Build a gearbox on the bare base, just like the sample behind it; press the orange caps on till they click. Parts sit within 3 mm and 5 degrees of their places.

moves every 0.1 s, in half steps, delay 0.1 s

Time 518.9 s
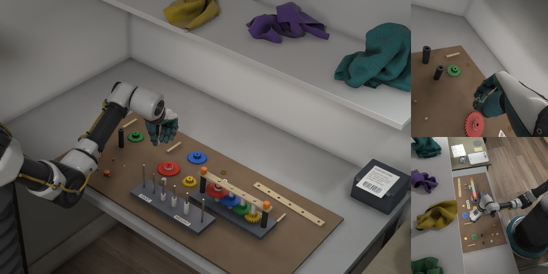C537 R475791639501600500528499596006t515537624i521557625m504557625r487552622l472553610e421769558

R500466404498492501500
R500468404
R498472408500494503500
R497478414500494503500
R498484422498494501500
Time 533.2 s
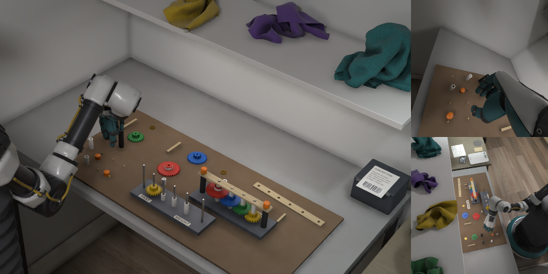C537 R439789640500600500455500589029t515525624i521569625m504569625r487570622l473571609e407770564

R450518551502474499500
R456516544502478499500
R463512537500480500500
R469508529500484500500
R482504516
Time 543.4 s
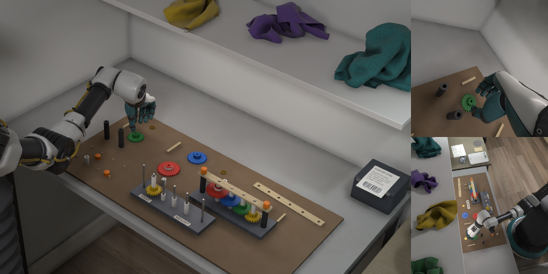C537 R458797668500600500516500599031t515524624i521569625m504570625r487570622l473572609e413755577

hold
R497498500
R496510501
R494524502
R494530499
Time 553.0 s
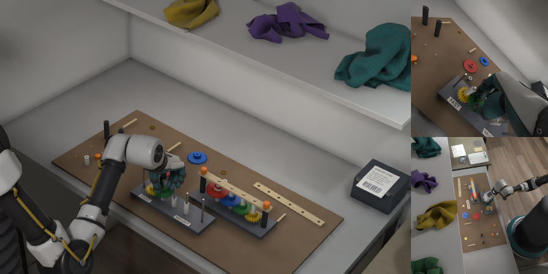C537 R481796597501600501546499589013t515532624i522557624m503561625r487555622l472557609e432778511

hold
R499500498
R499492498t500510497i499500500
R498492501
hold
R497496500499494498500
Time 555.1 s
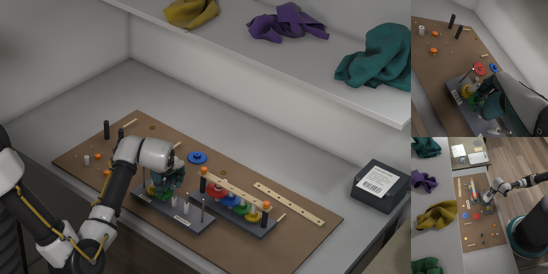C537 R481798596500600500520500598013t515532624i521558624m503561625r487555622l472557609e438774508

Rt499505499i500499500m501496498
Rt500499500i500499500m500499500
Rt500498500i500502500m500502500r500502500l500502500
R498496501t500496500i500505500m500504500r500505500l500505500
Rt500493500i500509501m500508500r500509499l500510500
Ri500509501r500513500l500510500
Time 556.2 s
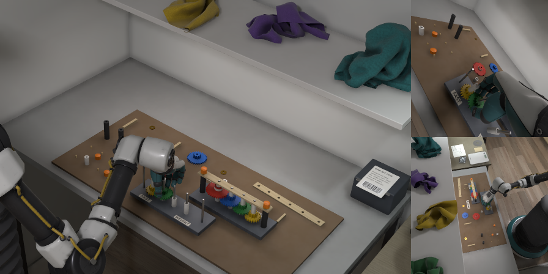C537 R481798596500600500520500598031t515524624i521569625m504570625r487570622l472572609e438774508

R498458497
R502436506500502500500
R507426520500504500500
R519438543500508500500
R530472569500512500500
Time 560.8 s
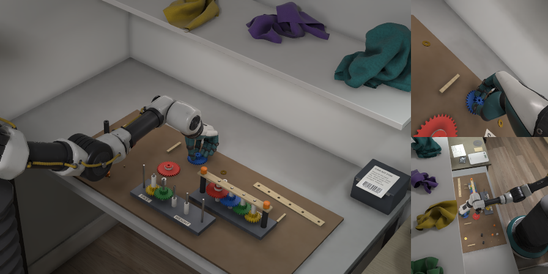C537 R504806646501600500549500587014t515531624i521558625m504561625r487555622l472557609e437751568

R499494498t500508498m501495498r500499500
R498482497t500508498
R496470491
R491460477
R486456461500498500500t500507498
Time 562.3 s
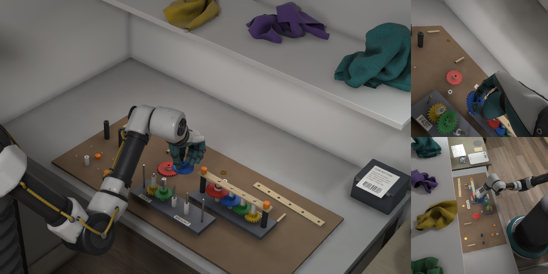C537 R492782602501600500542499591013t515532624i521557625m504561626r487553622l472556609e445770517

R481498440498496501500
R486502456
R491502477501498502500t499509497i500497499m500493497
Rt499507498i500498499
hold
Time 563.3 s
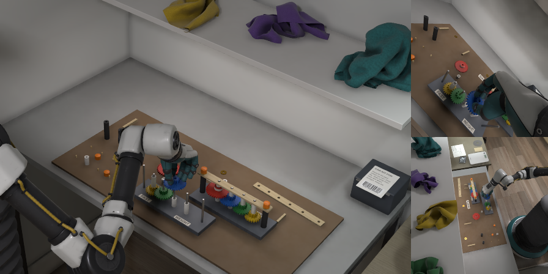C537 R488783590500600500540500592013t515531624i521557624m504561626r487553622l472556609e449765500

R498512501
R497514500
R497518500
R497524500
R497528500
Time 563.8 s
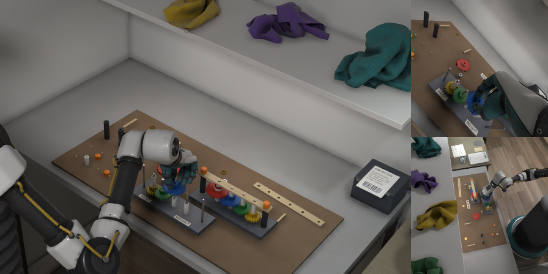C537 R488789591500600500540500592013t515531624i521557624m504561626r487553622l472556609e446767500

R497524500
R497518500
R497508500499494498500
R497502500499488498500
R497498500500484500500
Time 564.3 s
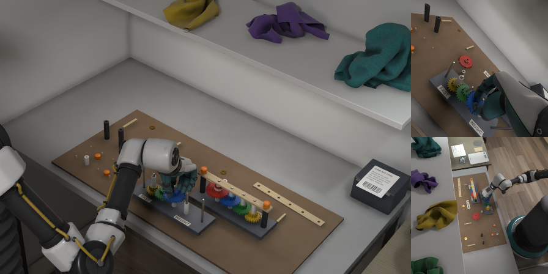C537 R488794591501600500537500593013t515531624i521557624m504561626r487553622l472556609e444769500

R497498500500484500500i499498500m500493497
R497498500500484500500
R497498500500484500500
R497496500500484500500
R497496500500484500500
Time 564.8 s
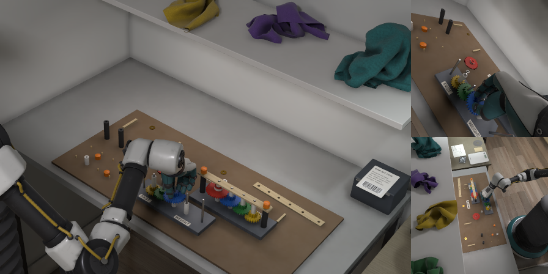C537 R488795590500600500523500597013t515531624i521557625m503561626r487553622l472556609e447766499

R497498500501484502500
R497498500501484502500
R499502498500494500500
R497504500500502500500
R497504500500504500500
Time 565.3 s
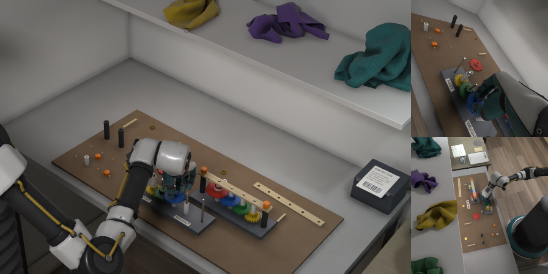C537 R488795590500600500512500599013t515531624i521557625m503561626r487553622l472556609e448765498

hold
hold
hold
Rt499504499i500499499m501496498
Rt500499500i500499500m500499500
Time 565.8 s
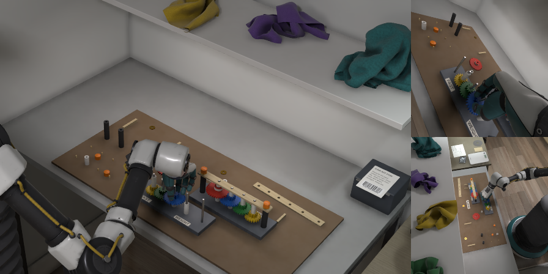C537 R488796590500600500514500599013t515531624i521557625m503561626r487553622l472556609e448765498

Rt500498500i500502500m500502500r500502500l500502500
Rt500496500i500505500m500504500r500505500l500505500
Rt500493500i500512500m500508499r501508499l500511500
Ri500512500m500507499r500513500
Rt500498500i500507500m500504499l500509500
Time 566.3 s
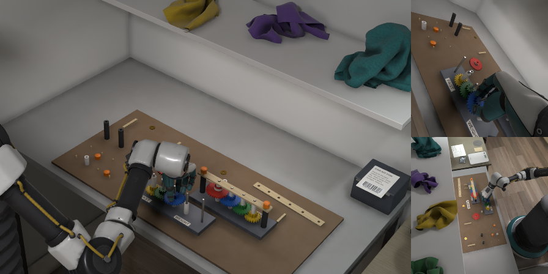C537 R488796590500600500514500599027t515525624i521566625m503568625r488560621l472564609e448765498

Ri500501500m501500500r500507500l500506500
Rr500503500
hold
R497480500
R497452500
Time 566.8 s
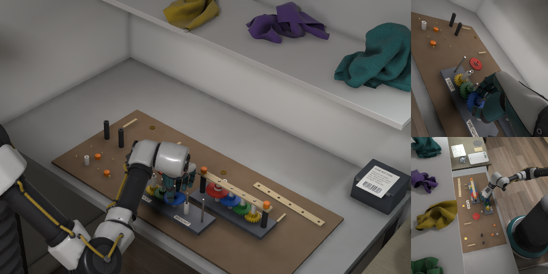C537 R488796590500600500514500599030t515524624i521569625m504569625r488569622l472571609e449764498

R487436517500496497500
R469438542500490500500
R452454567500482500500
R440472585500478500500
R435488591500478500500
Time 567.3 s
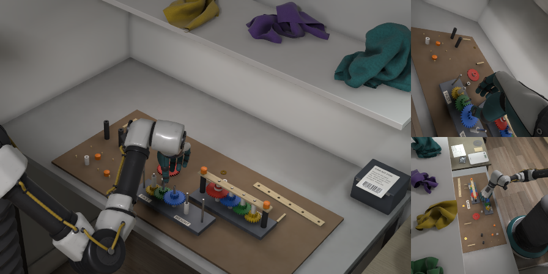C537 R481783600500600501505499600030t515524624i521569625m504569625r488569622l472571609e445770517

R433494592500478500500
R434496590499476498500
R434500590499476498500
R434502590500476500500
R434506590500476500500
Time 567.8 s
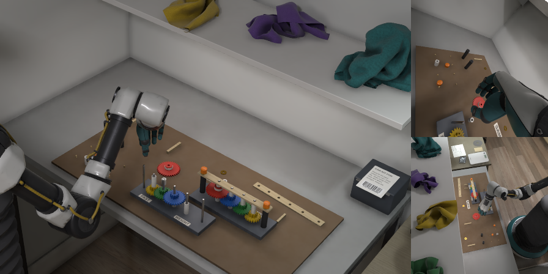C537 R465783625500600500483500599030t515524624i521569625m504569625r488570622l472571609e426772550

R436506588502476499500
R434508590502478499500
R437508587500478500500
R439508583500478500500
R443508578502480499500
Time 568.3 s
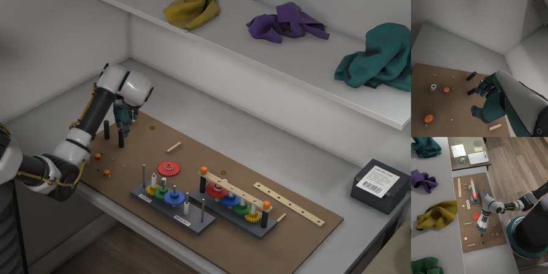C537 R448786649500600499462501593030t515524624i521569625m504569625r488570622l472571609e415762571

R449508566502484499500
R457506556502486499500
R466504545502488499500
R478502531503492500500
hold
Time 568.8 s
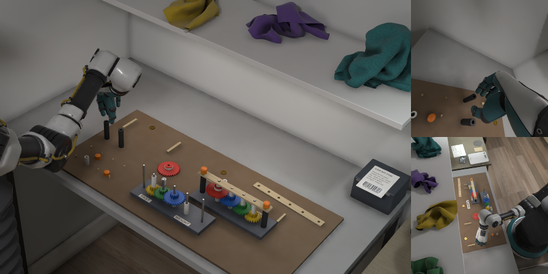C537 R437788665500600500450501586030t515524624i521569625m504569625r488570622l472571609e411752580

R496496501
hold
hold
R496512498t501501500r500497500l501498500
R495526496t501506499i500498500m500498500
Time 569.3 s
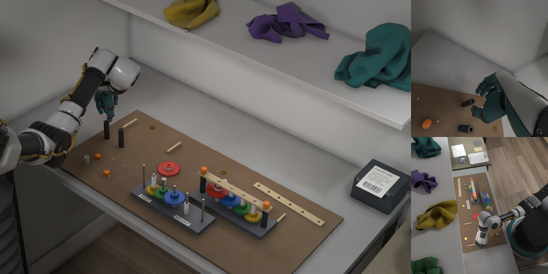C537 R437788666500600501449499586030t515524624i521569625m504569625r488569622l472571609e411753580

R495532496t500501500i500501500m499500500r500498500
R498528497t500505500i500498500m500498500l500499500
R499524498t500499500i500500501m500499500
R499516498t500505499i500497499m500498499
R497506500t500501500i500499500m500499500
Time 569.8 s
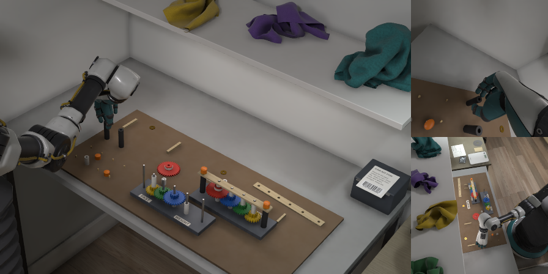C537 R436797666500600500449500586024t515528624i521568626m504567625r488567622l473569609e411754579

Rt500505499i500498499m500499499
Rt500499500i500501500m500500501
Rt500496501
Rt500500502i500498501m500496501r500495500l500495500
Rt500502501m500495500
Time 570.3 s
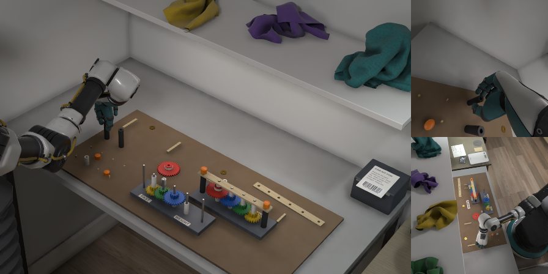C537 R436797666500600501449499586022t515529624i521566625m504566626r488566622l472568609e411754579

Rt500504500i500496500m500494499r500495500l500495500
Rt500506500i500495500m500494500r500495500l500494500
Ri500495500m500495500r500495500l500495500
Rt500505500i500495500m500496500r500496500
Rt500502499i500499499m500499499r500495500l500496500
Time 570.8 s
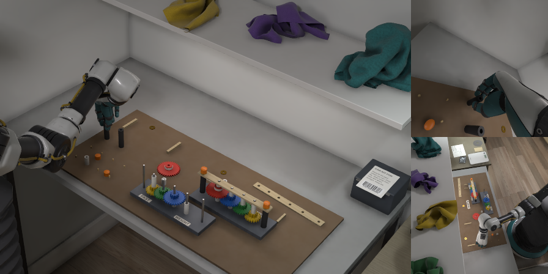C537 R436797666500600501449499586010t515535625i521560626m504558626r488557622l472559609e411754579

Rt500506498i500498499m500498499
Rt500507498
Ri500497499l500498500
Rr500499500
Rm500497499
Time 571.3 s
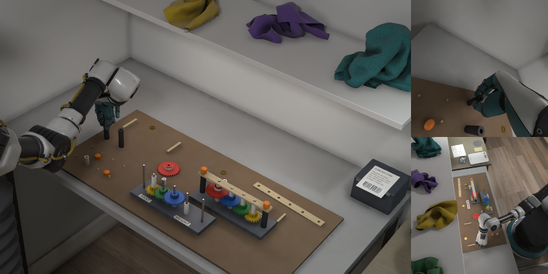C537 R436797666500600501449499586008t515536624i521560625m504558626r488554622l472555609e411754579

hold
R497494500
R497484500
R497472500
R499464498
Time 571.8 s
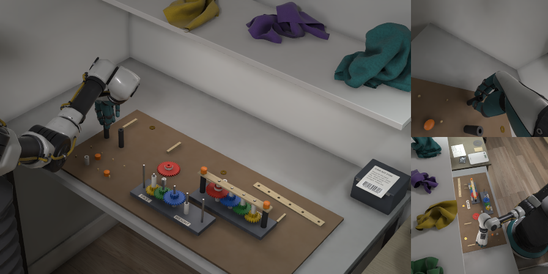C537 R436795666500600501449499586008t515536625i521560625m504558626r488553622l472555609e411754579

R499462496
R503458488499502498500
R509452479499506498500
R520448459500510500500
R529450442498512501500
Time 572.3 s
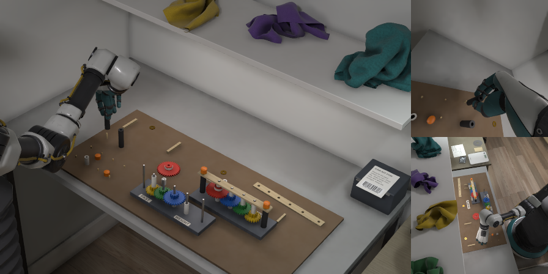C537 R439784661501600501453500588008t515536625i521560625m504558626r488553622l472555609e411756577

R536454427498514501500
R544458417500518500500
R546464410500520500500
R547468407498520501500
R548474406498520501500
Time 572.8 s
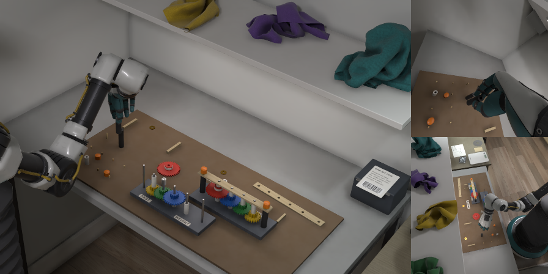C537 R450774639500600501468499595008t515536625i521560625m504558626r488553622l472555609e418766565

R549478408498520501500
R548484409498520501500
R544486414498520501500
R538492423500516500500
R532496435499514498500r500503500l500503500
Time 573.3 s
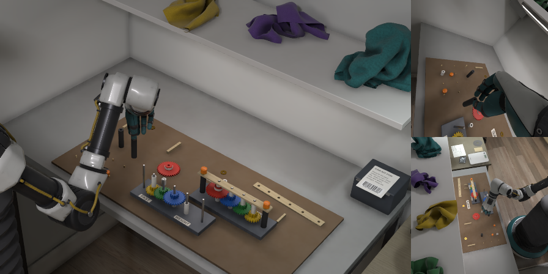C537 R463770616500600501485499599002t515540623i521558624m504556625r488553622l472555609e434772542

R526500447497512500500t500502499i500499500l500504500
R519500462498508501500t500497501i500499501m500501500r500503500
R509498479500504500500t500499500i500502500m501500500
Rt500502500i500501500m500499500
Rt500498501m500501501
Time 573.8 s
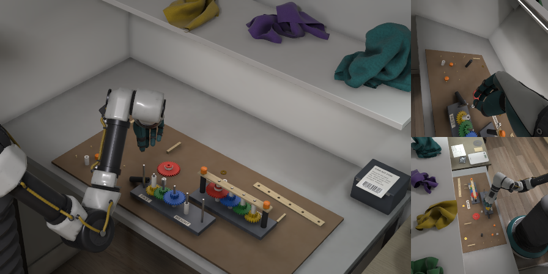C537 R467771607501600500492500600001t515541623i521558624m504555625r488556622l472559609e441771529

Rt500501500i500498500m500501500
Rt500497500i500502501m500499499
Rt499485503i499516504m501491489r501494495l501498499
Rt499466504i497534503m501484471r502482479l506487490
Rt500459501i496538499m502488462r502481460l508479473
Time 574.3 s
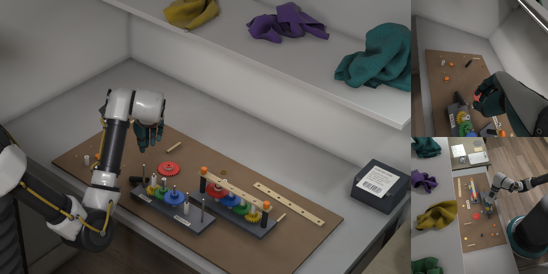C537 R467771607500600500492500600021t514525627i520576629m505545611r489547614l474554607e441771529

Rt501467497i495529495m501498465r501492456l505484460
Rt501478496i497516496m501502481l501494466
Rt500489497r500502489l500501481
Rm500501497l500502493
Rr500500498l500501497
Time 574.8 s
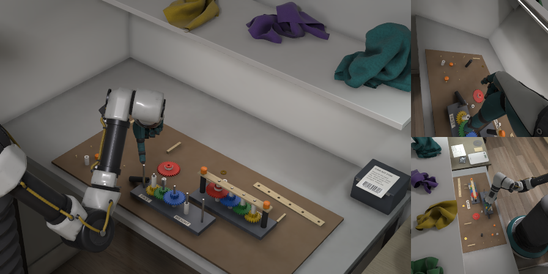C537 R467771607501600500492500600071t515489623i516605624m506543576r490538570l479539562e441771529

Rm500501498l500501497
Rl500500498 B498500506
Rr500501499 B494502520
B489503537
R493494497r500501499 B485504551
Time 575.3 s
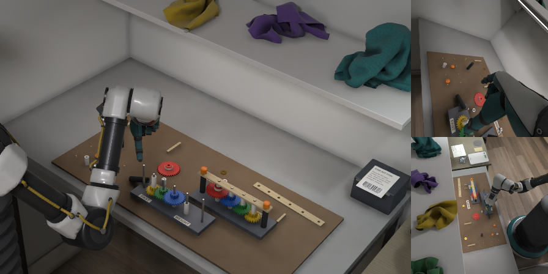C537 R461771612500600500486500599072t515488623i516606624m506544574r490539567l479539560e439771532

Rr500501499 B484504557
B484504556
B486503548
B491502533
B496501515
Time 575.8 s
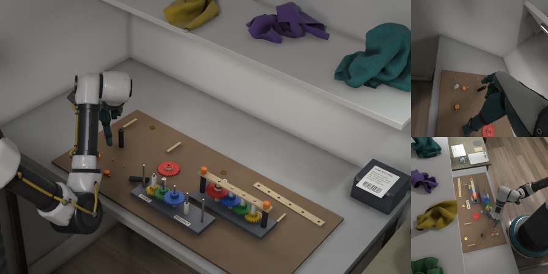C537 R439770624501600500468500595072t515488623i516606624m506544574r490540567l479539560e433771542

hold
hold
hold
hold
hold
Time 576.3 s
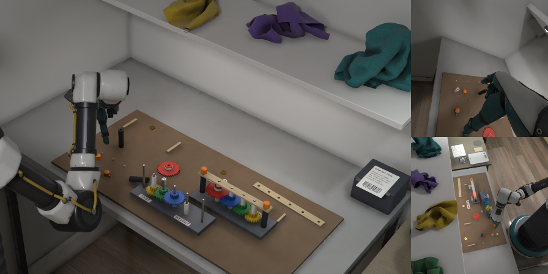C537 R439771625501600500467500594072t515488623i516606624m506544574r490540567l479539560e432771543

hold
R503506497502504495500t500508502i500486502
R509518494505510490500t500511502i500482502
R512528491505514485500t500512501i500485501
R515532490505516481500t500510500i500489500
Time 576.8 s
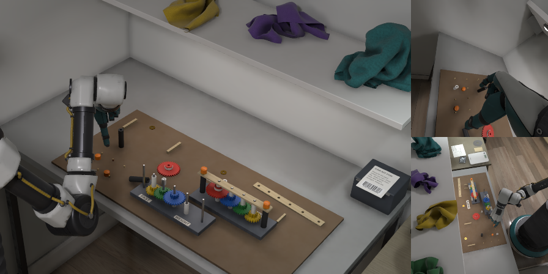C537 R441775624507600502473500596053t515499625i516589626m506544574r490540567l479539560e429774540

R518538491506520476500t500509500i500489500
R520542490506522472500t500509500i500489500
R521542487505524470500t500510500i500489500
R523540487503524469500t500509500
R523538489500524468500t500508500i500494500
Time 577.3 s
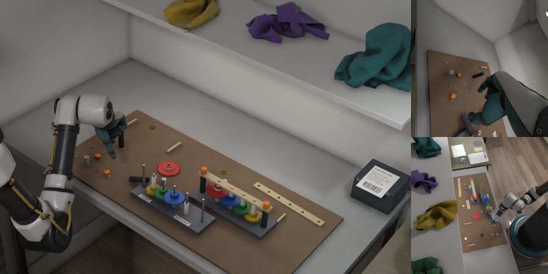C537 R448786621531595503493500600030t515513625i516572626m506544574r490540567l479539560e412782535

R524536490500524468500t500509500i500496500
R524534490498524468500t500510500
R524532490498524468500t500503499i500494499m500500499r500500499l500500499
R524528490497524471500t500504499i500499499m500500501l501500500
R524524490497522471500m500500501
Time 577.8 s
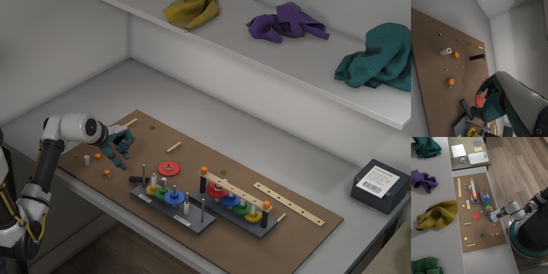C537 R456795618555583491515500599017t515523624i516566625m506543574r490540566l479539559e397785534

R523520493495522472500i499502500
R517518495494520474500
R514512497495514481500
R511510496496512484500
R511506496497510486500
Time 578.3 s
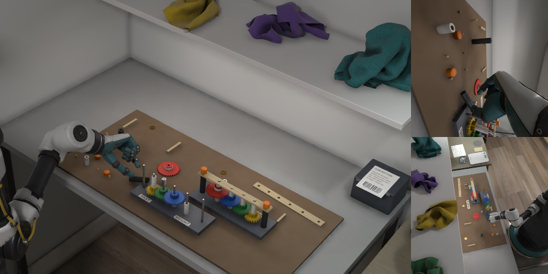C537 R461799616568570478531500595016t515525624i515568625m506544575r490540566l479539559e393785535

R507504497498506490500
R503500497498504494500
R499498498499502498500
hold
hold
R497502499500494500500
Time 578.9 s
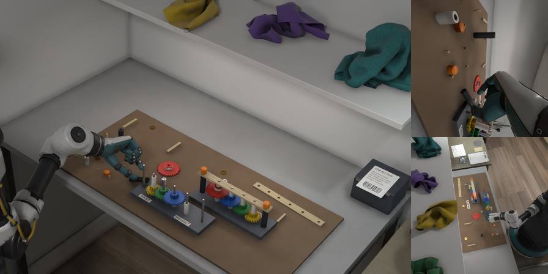C537 R463800616570567474534500594016t515525624i515568625m506544575r490540566l479539559e392785535

R497508499500488500500
R499518498500488500500
R499526498500490500500
R499528498
R497520499
